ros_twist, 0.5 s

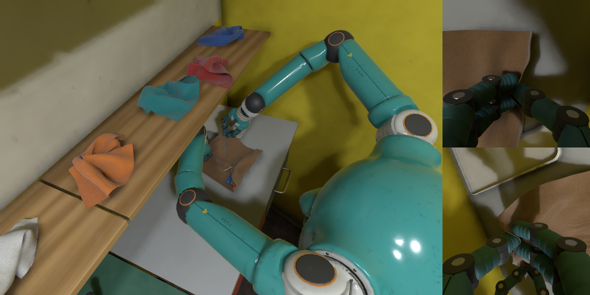R 617 -172 924, 58 6 -82, -82 4 -57, 0, tips 0 -5 146, 12 4 147, -12 4 148. L 652 -54 859, 29 -29 -91, 95 0 30, 0, tips 0 5 147, 12 -6 147, -12 -6 148. Base. Camera 50 418 1659, 50 -49 -71, -75 -66 -7

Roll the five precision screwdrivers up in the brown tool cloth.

right_twist: {linear: {x: -0.018, y: -0.052, z: 0.013}, angular: {x: -0.04, y: -0.01, z: 0.04}}
right_gripper: {position: 0.000}
right_thumb: {thumb_x: 0.000, thumb_y: 0.000, thumb_z: 0.000}
right_index: {index_x: 0.000, index_y: 0.000, index_z: 0.000}
right_middle: {middle_x: 0.000, middle_y: 0.000, middle_z: 0.000}
left_twist: {linear: {x: -0.058, y: -0.021, z: 0.071}, angular: {x: 0.18, y: -0.57, z: 0.09}}
left_gripper: {position: 0.000}
left_thumb: {thumb_x: 0.000, thumb_y: 0.000, thumb_z: 0.000}
left_index: {index_x: 0.000, index_y: 0.000, index_z: 0.000}
left_middle: {middle_x: 0.000, middle_y: 0.000, middle_z: 0.000}
cmd_vel: {linear: {x: 0.000, y: 0.000}, angular: {z: 0.000}}
